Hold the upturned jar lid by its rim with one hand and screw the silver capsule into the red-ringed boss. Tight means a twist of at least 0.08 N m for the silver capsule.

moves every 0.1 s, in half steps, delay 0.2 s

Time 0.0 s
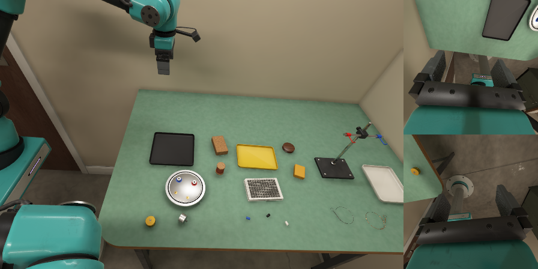C547 R474622253500600500499500400094 L477603424500600500499500400094

hold
R501504506496494502500
R506512519488482501493
R511524533478466502500
R514532545469454505488
R517536554465446507500
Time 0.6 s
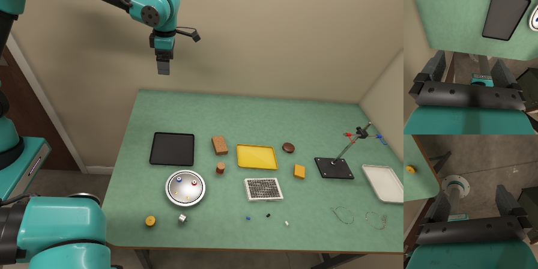C547 R475625257500600491513491401087 L477603424500600500499500400094

R519536558463442507495
R519536558463440509500
R519536556465440509495
R521538558465438509500
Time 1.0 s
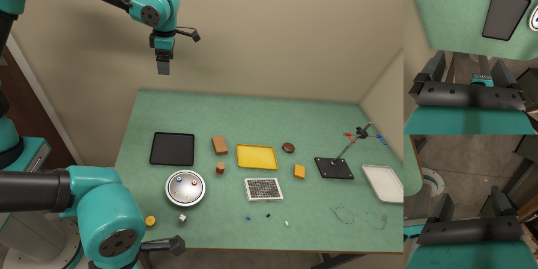C547 R479632268504594465553469421076 L477603424500600500499500400094

R523538560467436509495
R523536560467436511500
R523536560467436511495
R523538560467436511500
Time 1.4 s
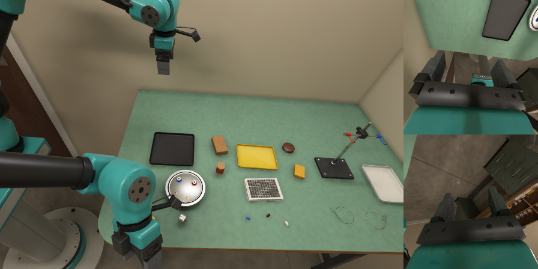C547 R484640281518583447584459464066 L477603424500600500499500400094

R522536562467436511495
R524536564467436513500
R524536564467436513500
R524536564467434511500
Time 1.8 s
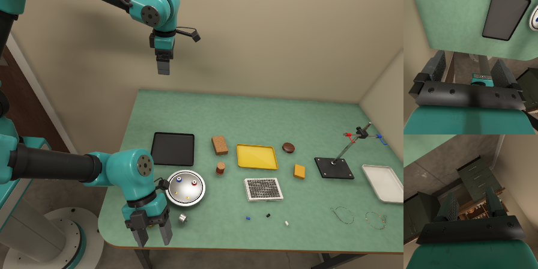C547 R489648295538571441592465518056 L477603424500600500499500400094

R522538564469434511500
R522538564469436511500
R522536564469436511497
R519532554473444510500
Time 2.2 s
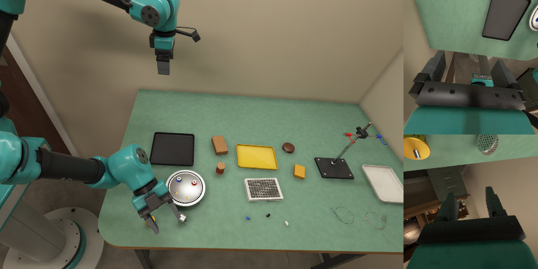C547 R494656309560561448574484566056 L477603424500600500499500400094

R514524539479458506500
R510514523488476503500
R505506511496490502500
hold
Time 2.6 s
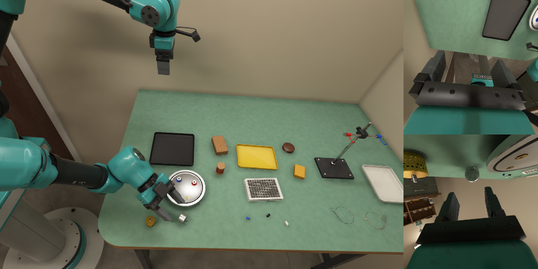C547 R497661319571557459549500587053 L477603424500600500499500400094

hold
hold
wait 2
R508506497500500500496
R517512493500500500489
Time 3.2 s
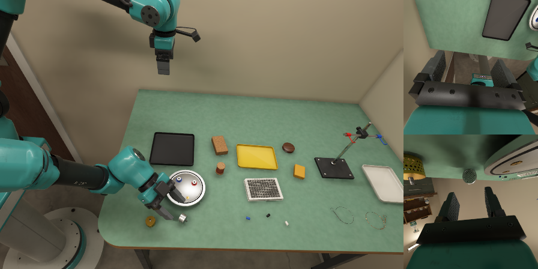C547 R497662319572557460549500587053 L477603424500600500499500400094

R523520490
R525524488500500500495
R525528488
R519528492
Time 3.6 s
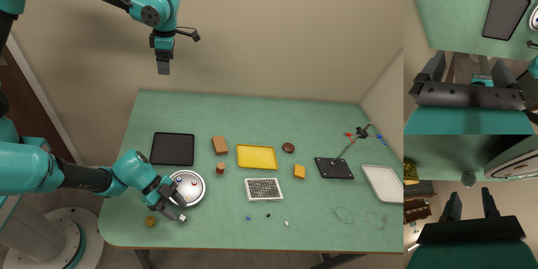C547 R501665317571557460549500587039 L477603424500600500499500400094

R513522493
R509514495
R504506498
hold
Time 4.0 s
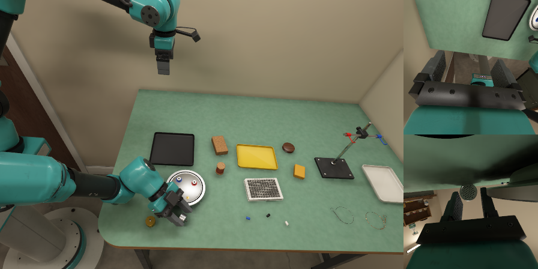C547 R505670316572557460549500587039 L477603424500600500499500400094

R500504500500500500500
R500504500500500500485
hold
hold
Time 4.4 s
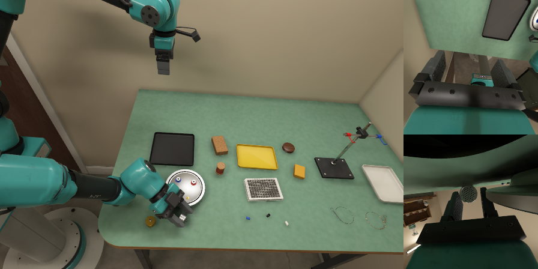C547 R505670315572557461548500587039 L477603424500600500499500400094

hold
hold
hold
R500484500500500500490
R500468500
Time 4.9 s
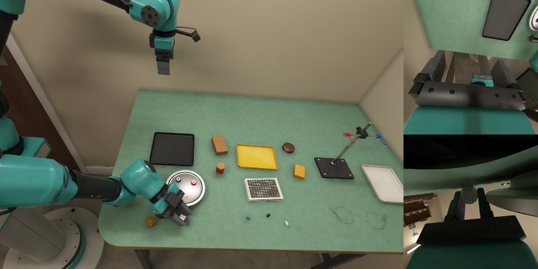C547 R505670316572557460548500587029 L477603424500600500499500400094

R500456502502506502500
R501456506506514505500
R501462512511524509500
R501478516517534514500
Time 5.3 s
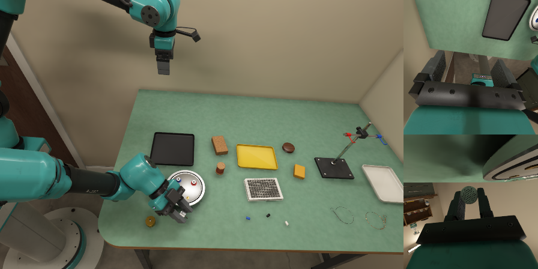C547 R505662316569559458553499585028 L477603424500600500499500400094

R500492522522540518500
R500500526528544521500 L500502498502500500496
R499502530532544521500 L501512488510502501500
R499504530534542519500 L500524474520504500491
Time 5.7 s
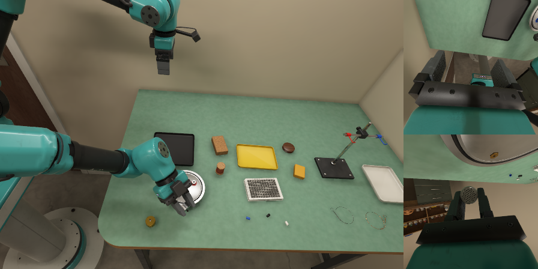C547 R506659320548574453574494566028 L477603424500600501499501400090

R501502530537538517500 L500538458532506499500
R501502532541536518500 L501550444542510498490
R501500532543534518500 L502556436547516496500
R501500532543532516500 L502556434545518494489
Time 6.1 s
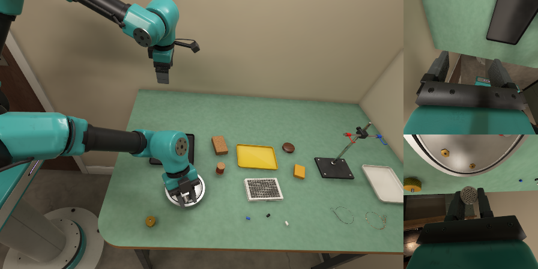C547 R506660327524591466591490539028 L478611416501597524494524403072

R503500532543530514500 L504556432543522492500
R505498531545528512500 L504558430541528490488
R505496531545524510500 L505558428539534488500
R505496531547522508500 L507560424535538487488
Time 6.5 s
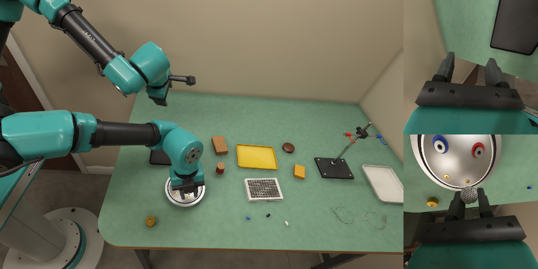C547 R506660334510599494599491515028 L479623401513584553482555418053

R505498531548522506500 L507562422531542487500
R505496531548522506500 L507562420527546486488
R505496531548520504500 L509562419521548486500
R508498527546518502500 L509562419517550488488
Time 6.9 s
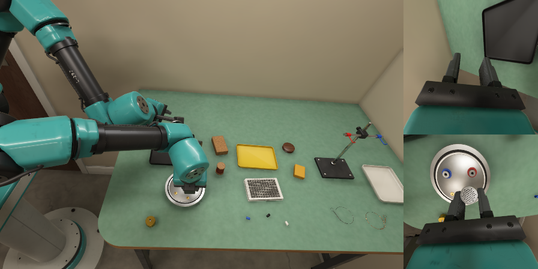C547 R508659341506596527600495496028 L480636384540566564467575443032

R506504523540516502500 L507562418513554491500
R505510516532512501500 L507560420509556495495
R503518508520508500500 L507562418504558496500
R500522504508502501500 L507562418502556500500
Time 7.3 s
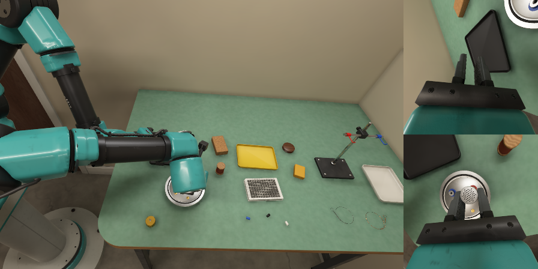C547 R509659346510585551599499484028 L482648368564557552456582464016

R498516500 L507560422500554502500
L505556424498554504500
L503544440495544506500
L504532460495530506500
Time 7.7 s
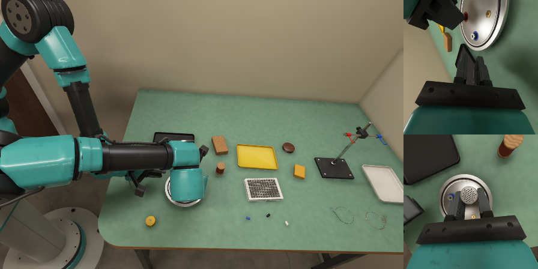C547 R509662347510582556598500482028 L483662348580557519444582488016

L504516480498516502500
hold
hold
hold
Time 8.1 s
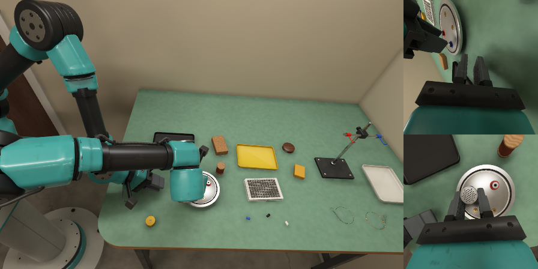C547 R509662347510582556598500482028 L483667342581559507442581495016

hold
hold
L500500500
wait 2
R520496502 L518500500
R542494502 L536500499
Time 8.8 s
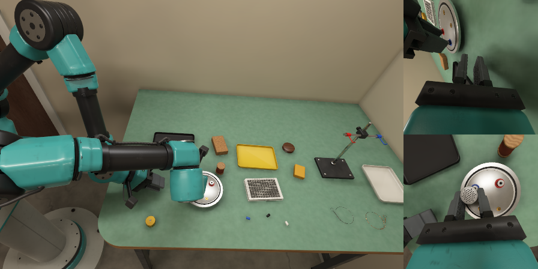C547 R509662347510582556598500482028 L483667343581559506442581495016

R552494501 L556502499
R548492502 L568500498
R530496503 L562500500
L544498500
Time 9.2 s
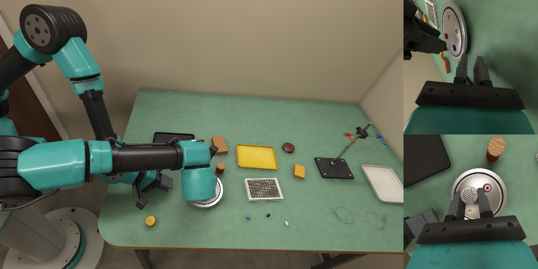C547 R519661347510582556598500482028 L494667342581559507442581495016

L522500500
hold
hold
hold
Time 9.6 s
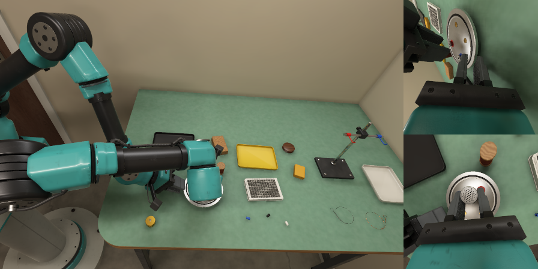C547 R520661347510582556598500482028 L500667342581559507442581495016

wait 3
L502504500
L504510500
L504514500
L506516501
L508514501
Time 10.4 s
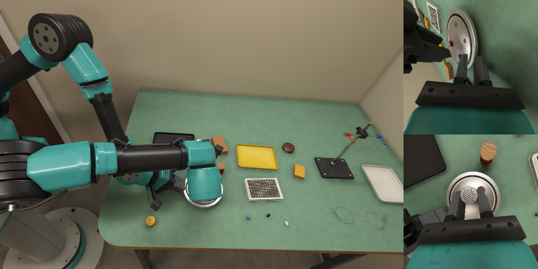C547 R520661347510582556598500482028 L501668342581559507442581495016

L508510501
L506502499
L504500498
L502500500
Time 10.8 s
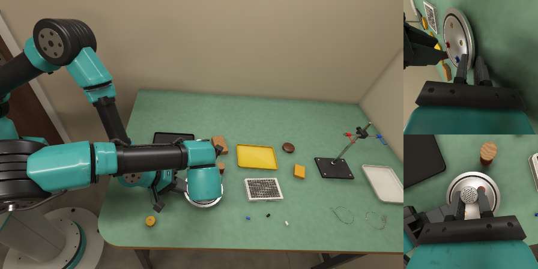C547 R520661347510582556598500482028 L502671342581559507442581495016

hold
L500500500500500500495
hold
hold
